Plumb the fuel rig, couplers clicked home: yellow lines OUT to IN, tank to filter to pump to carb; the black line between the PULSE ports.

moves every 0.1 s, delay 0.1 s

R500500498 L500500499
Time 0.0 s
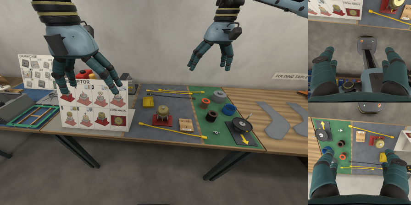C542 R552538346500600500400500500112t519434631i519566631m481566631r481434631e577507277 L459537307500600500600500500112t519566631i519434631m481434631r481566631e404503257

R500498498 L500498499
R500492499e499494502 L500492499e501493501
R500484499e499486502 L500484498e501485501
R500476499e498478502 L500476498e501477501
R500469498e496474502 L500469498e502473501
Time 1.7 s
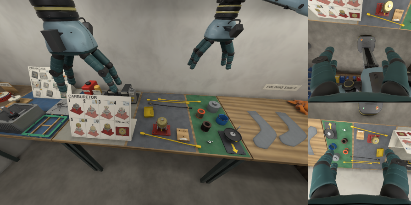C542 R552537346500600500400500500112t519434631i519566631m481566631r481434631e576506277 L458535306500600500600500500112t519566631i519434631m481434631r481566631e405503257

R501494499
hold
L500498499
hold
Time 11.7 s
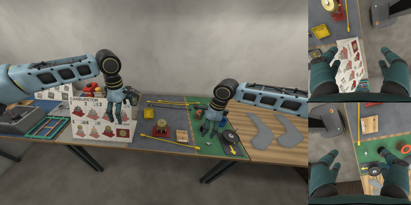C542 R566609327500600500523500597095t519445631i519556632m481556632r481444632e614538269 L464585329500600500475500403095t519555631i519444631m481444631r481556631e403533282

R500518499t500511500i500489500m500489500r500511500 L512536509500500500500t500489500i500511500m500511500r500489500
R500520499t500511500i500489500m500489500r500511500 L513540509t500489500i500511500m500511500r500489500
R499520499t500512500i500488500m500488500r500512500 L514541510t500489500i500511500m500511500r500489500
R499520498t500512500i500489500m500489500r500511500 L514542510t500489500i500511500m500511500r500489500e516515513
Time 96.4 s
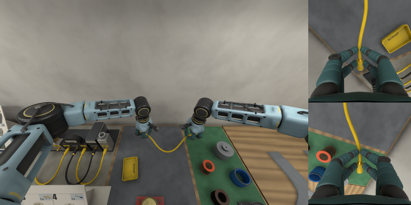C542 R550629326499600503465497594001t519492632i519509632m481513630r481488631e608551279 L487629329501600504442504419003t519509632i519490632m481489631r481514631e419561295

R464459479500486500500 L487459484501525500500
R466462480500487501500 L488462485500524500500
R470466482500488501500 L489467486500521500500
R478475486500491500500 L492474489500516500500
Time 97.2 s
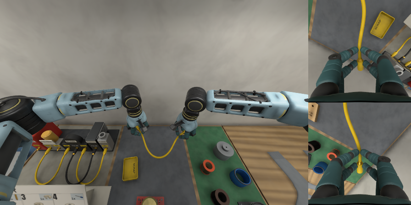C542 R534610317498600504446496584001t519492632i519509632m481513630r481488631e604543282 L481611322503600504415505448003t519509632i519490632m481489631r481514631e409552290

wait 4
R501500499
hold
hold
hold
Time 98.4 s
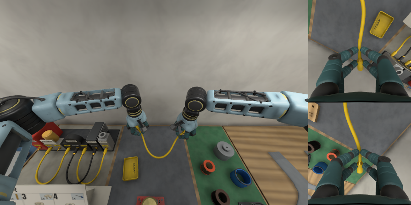C542 R534611317497600503445496584001t519492632i519509632m481513630r481488631e603542282 L481611321503600504415504448003t519509632i519490632m481489631r481514631e408552290

B494540526
B494539526
B496529520
B498514510
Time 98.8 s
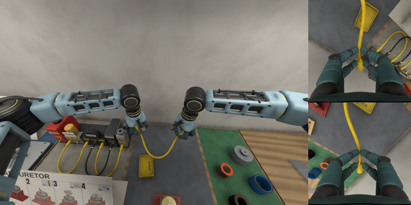C542 R535610317499600503445496584001t519492632i519509632m481513630r481488631e608542282 L482611321504600504415506448003t519509632i519490632m481489631r481514631e413552291

B500507505
L513499500500500502500 B501512509
B502525517
B502537526
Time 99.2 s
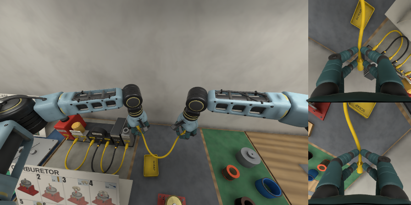C542 R533611317496600503446495584001t519492632i519509632m481513630r481488631e601543281 L480610322502600504415504448003t519509632i519490632m481489631r481514631e407552291

B502547532
B502554537
B503559540
B503561543
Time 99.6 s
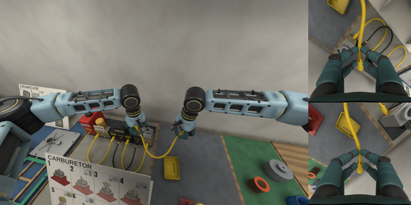C542 R534610317498600503445496584001t519492632i519509632m481513630r481488631e609542280 L481611321503600504415505448003t519509632i519490632m481489631r481514631e414552291

B502562543
B502561543
B502558541
B502553537
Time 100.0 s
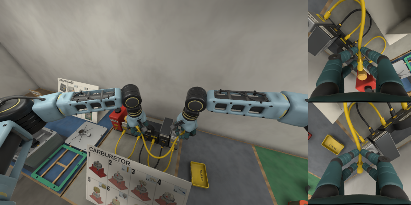C542 R534610317498600503445496584001t519492632i519509632m481513630r481488631e608542280 L481611321503600504415504448003t519509632i519490632m481489631r481514631e413552291

B502547532
B502538526
B502528519
B502517512
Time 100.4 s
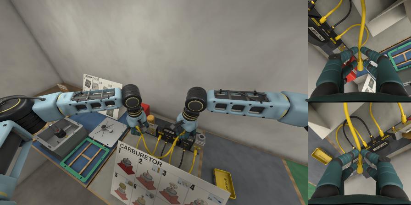C542 R535610317498600503445496584001t519492632i519509632m481513630r481488631e608542281 L482611321503600504415505448003t519509632i519490632m481489631r481514631e413552291

hold
hold
hold
hold
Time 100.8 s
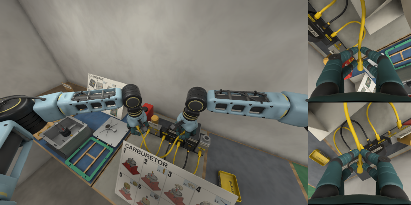C542 R535610317498600503446496584001t519492632i519509632m481513630r481488631e604543282 L482611321503600504415504448003t519509632i519490632m481489631r481514631e409552290

hold
hold
hold
hold
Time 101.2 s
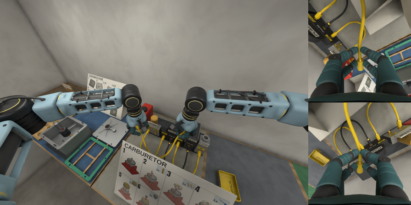C542 R535610317498600503445496584001t519492632i519509632m481513630r481488631e604542282 L481611322503600504415505448003t519509632i519490632m481489631r481514631e409552290

hold
R498502499500499500500 L500502500500502500500
R494505501500497500500 L498505502500505500500
R487512503501495500500 L495512505501510500500
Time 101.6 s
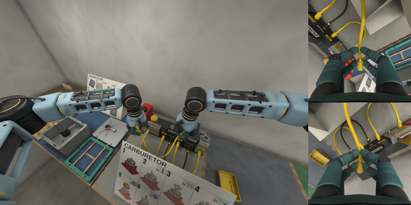C542 R534611317498600503445496583001t519492632i519509632m481513630r481488631e603543282 L481611322503600504414504449003t519509632i519490632m481489631r481514631e409552290

R481519506501492501500 L492519508501514499500
R475525508501489501500 L491525512501519499500
R472529509501487501500 L489529514501523499500
R469531510501486501500 L489531516501525499500
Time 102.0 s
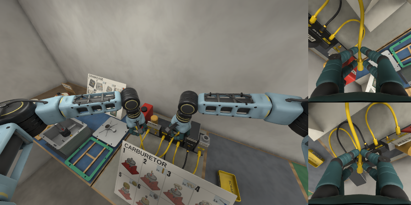C542 R528617319497600503438495578001t519492632i519509632m481513630r481488631e599545286 L479617325504600504407505464003t519509632i519490632m481489631r481514631e408554290

R468532510501486501500 L488533516502526499500
R468533510501486501500 L488533517502526499500
R468533510502486501500e468518516 L488533517502526499500
R468533511502486502500e467517515 L488533518501526499500
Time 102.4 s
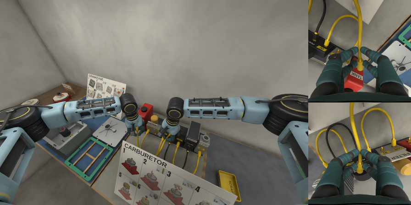C542 R518627323496600503426495568001t519492632i519509632m481513630r481488631e590550292 L476628330506600504401507491003t519509632i519490632m481489631r481514631e407559289

R468532511502486502500 L488533518501527499500
R468532511501485502500 L489531519501527499500
R468530512501485501500 L489530519502526499500e509512503
R468530512501486501500 L489530519502525499500e510511503
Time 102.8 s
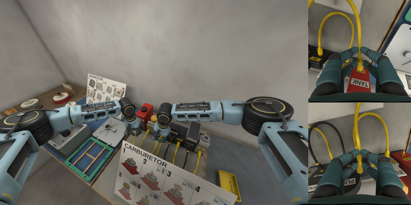C542 R509637326494600503418493557001t519492632i519509632m481513630r481488631e579556296 L472637336508600502402508517003t519509632i519490632m481489631r481514631e409564289

R470529511501488501500 L489530518501523499500
R475530508501490502500 L492530515501518499500
R482528506501493501500 L494529511501513499500
R489524503501496501500 L497524506501508500500
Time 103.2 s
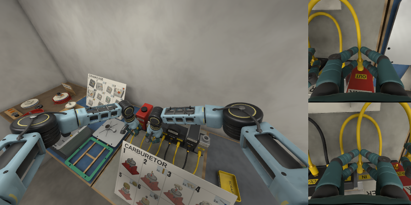C542 R499648330492600502410492544001t519492632i519509632m481513630r481488631e568563298 L469648342510599500410509543003t519509632i519490632m481489631r481514631e412568290

R495518501 L499518502
R499511499501499501500
L501505499
R501501499
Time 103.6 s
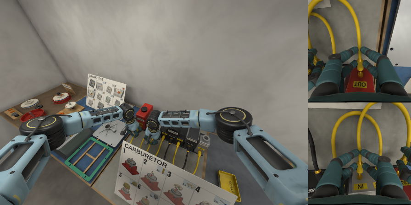C542 R497654330492600503409491541001t519492632i519509632m481513630r481488631e564568297 L468654344510599500413509548003t519509632i519490632m481489631r481514631e414572290

L500500499
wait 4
R501499499
hold
hold
R502499501 L503499501
R504499503 L505499504
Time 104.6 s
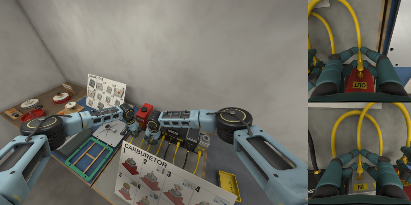C542 R497654331491600503409491541001t519492632i519509632m481513630r481488631e564568297 L468655344510599500413509548003t519509632i519490632m481489631r481514631e414572290

R505499506 L506499507
R506500509 L507499510
R507501511 L507499512
R508501513 L508500513
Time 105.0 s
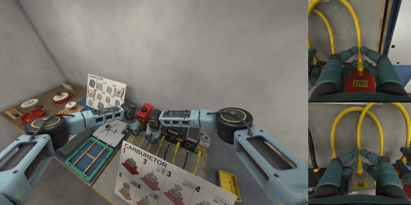C542 R498654333491600503409491541001t519492632i519509632m481513630r481488631e564568297 L470655346510599500413509548003t519509632i519490632m481489631r481514631e417572291

R509501514 L508500514
R509502515 L508500514
R510502516 L508500514
R511503519 L509502517
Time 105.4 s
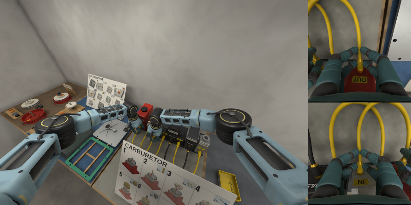C542 R500654337491600503409491541001t519492632i519509632m481513630r481488631e564569298 L472655351510600500413509548003t519509632i519490632m481489631r481514630e423574294

R511503519 L509502517
hold
hold
hold
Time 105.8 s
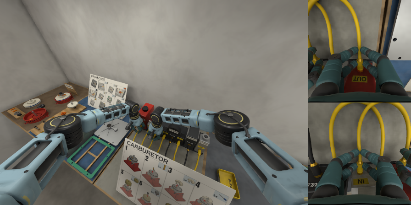C542 R501654341491600502409491540001t519492632i519509632m481513630r481488631e565571301 L473655355510600499413509548003t519509632i519490632m481489631r481514630e429575298

hold
R508503515 L507501512
R507503512 L505501509
R505502507 L503500505
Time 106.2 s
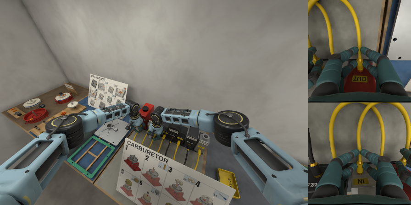C542 R501655341491600502409491540001t519492632i519509632m481513630r481488631e565571302 L474655355509600499413509548003t519509632i519490632m481489631r481514630e430575299

R503501503e501492502 L502500501
R502501500 L501499499
R501500498 L500499497
R501500498 L500499497
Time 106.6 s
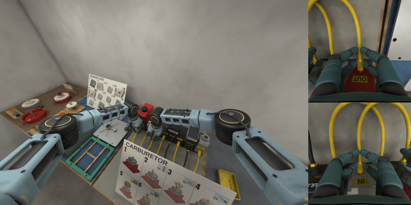C542 R500654338491600503409491541001t519492632i519509632m481513630r481489631e565569299 L472655351510600500412508548003t519509632i519490632m481489631r481514631e424574295

hold
hold
hold
R502500498
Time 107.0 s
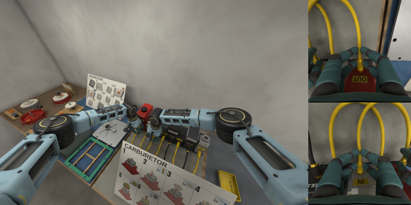C542 R499654336491600503409491541001t519492632i519509632m481513630r481489631e564568297 L471654349510600500413509548003t519509632i519490632m481489631r481514631e421573293

hold
hold
Rt499540465i500450442m500451450r500549448 Lt500459465i500551442m500549448r500450450
Rt499530477i500457461m500458467r500541465 Lt500469477i500544461m500542465r500458467
Rt499507493i500484489m500483491r500516491 Lt500492493i500517488m500516490r500482491
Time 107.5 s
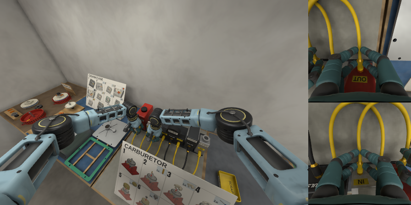C542 R499654335491600503409491541001t519492632i519509632m481513630r481489631e564568297 L471654349510599500413509548003t519509632i519490632m481489631r481514631e420573292

Rt500488499i500510499m500507500r500492500 Lt500511499i500491498m500492500r500506500
Rt500485500i500515500m500510501r500488501 L500499497t500514499i500486499m500488500r500509500
Rt500484501i500517500m500511501r500487500 Lt500515501i500484501m500487501r500510501
Rt500492501i500510501r500492501 Lt500508501i500490501m500491501r500507501
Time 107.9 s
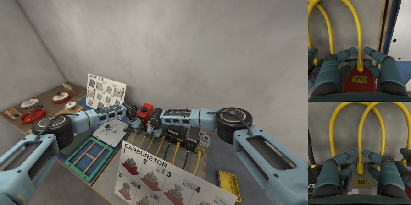C542 R499654335492600503409491541021t519481631i519517631m481519630r481481631e564568297 L471654349510599500413509548021t519519630i519482630m481482631r481520631e420573292

Rt500499500i500503500m500502500r500498500 Lt500501500i500497500m500497500r500502500
hold
Ri500499500 Li500501500m500501500r500499500
Ri500499500m500499500 Lt500499500m500501500
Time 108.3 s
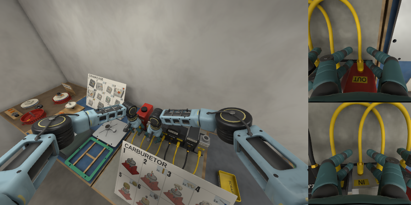C542 R499654335491600503409491541031t519477631i519524631m481524631r481477631e564568297 L471654349510599500413509548031t519523631i519476631m481476631r481523631e420573292

hold
R500498499 L500498498
R500495498 L500495498
R499490497 L499489497e497492501
R499480495 L498480495
R498470492 L497469493
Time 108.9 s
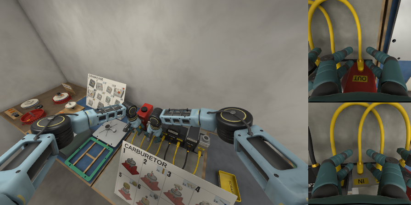C542 R499653335491600503409491541030t519477631i519523631m481523631r481477631e564567297 L471654349510599500413509548029t519522631i519477631m481477631r481523631e419572292

R497458490 L496458491
R496450489 L496450489
R496448490 L496448489
R496452491e506474502 L497451490e487479497
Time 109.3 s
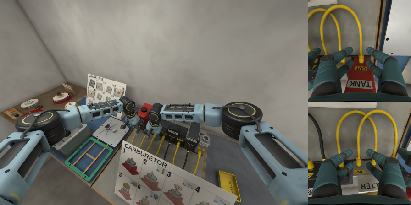C542 R498644333491600503409491541030t519477631i519523631m481523631r481477631e567561298 L470644347510599501413509548029t519522631i519477631m481477631r481523631e414566291

R498462493 L497462493e490482497
R498473494 L499473495
R500485496 L499484497
R500492498
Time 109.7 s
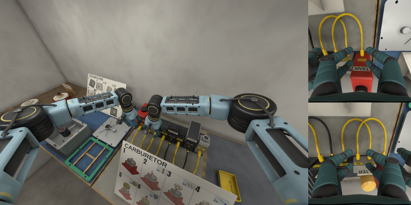C542 R497628331491600504409491541030t519477631i519523631m481523631r481477631e569554298 L469629344510599501413508548029t519522631i519477631m481477631r481523631e410560290

hold
hold
hold
hold
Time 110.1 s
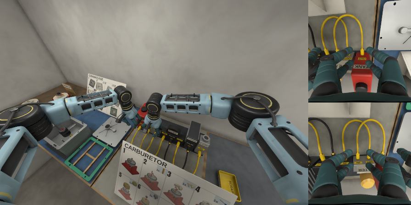C542 R497626330491600503409491541030t519477631i519523631m481523631r481477631e569553298 L469627344510599500413509548029t519522631i519477631m481477631r481523631e409559290

hold
hold
hold
hold
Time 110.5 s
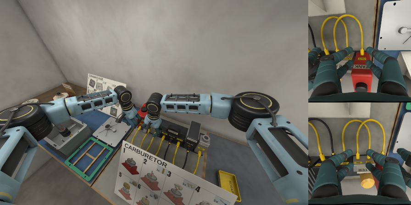C542 R497626330491600503409491541030t519477631i519523631m481523631r481477631e569553298 L468627344510599500413509548029t519522631i519477631m481477631r481523631e409559290

hold
hold
hold
hold
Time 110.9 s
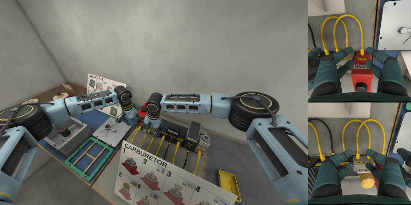C542 R497626330491600503409491541030t519477631i519523631m481523631r481477631e569553298 L468627344510599500413509548029t519522631i519477631m481477631r481523631e409559290

done
